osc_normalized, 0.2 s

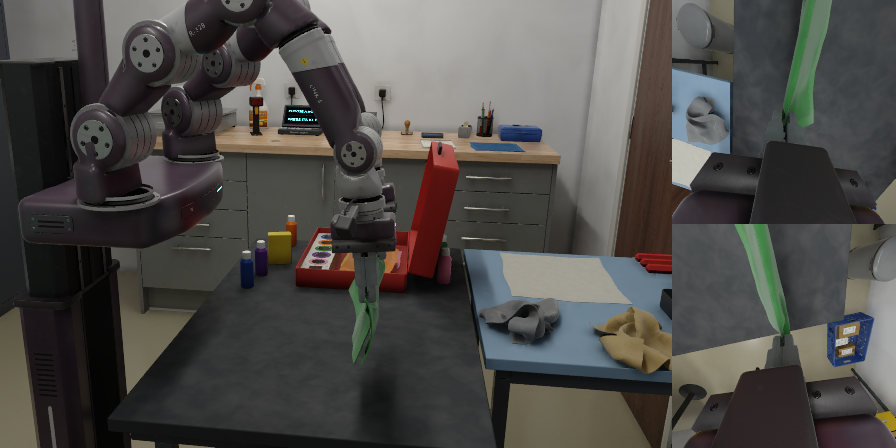R 477 -238 206, 9 -1 -100, 100 -1 9, 4. L 481 -43 207, 18 -10 -98, -98 1 -19, 8. Base. Camera 529 -1172 586, -11 96 -28, 99 11 1

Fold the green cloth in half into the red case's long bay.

[-0.004, 0.004, 0.008, -0.003, -0.006, 0.000, 1.00, 0.000, 0.006, 0.010, -0.002, -0.007, 0.000, 0.86, 0.000, 0.000, 0.000]
